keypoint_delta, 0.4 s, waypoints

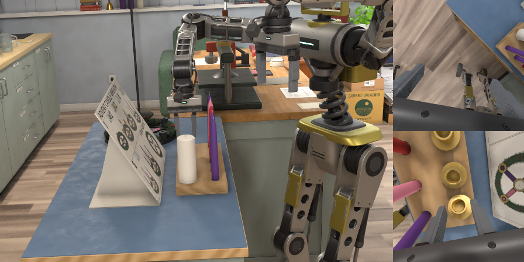R -57 561 1746, 1 100 -9, -100 1 -6, 40. L 177 303 1312, 0 100 0, -50 0 87, 110. Base. Camera 1507, -1 30 95, 100 4 0

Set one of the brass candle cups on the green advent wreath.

R500526500500501500500501500 L500500500 B500500500
